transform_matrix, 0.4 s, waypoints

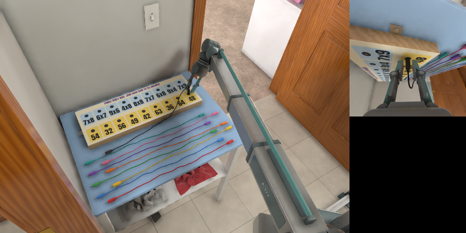R 474 -745 66, 30 49 -82, -85 52 0, 22. Base. Camera 378 222 1030, 11 -62 -78, -98 -20 2
matrix: -0.432 -0.851 0.298 0.474 -0.699 0.525 0.485 -0.745 -0.569 0.002 -0.822 0.066; gripper: 0.022
base: 0.000 0.000 0.000

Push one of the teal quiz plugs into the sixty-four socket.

matrix: -0.514 -0.829 0.220 0.465 -0.762 0.559 0.326 -0.750 -0.393 0.000 -0.919 0.115
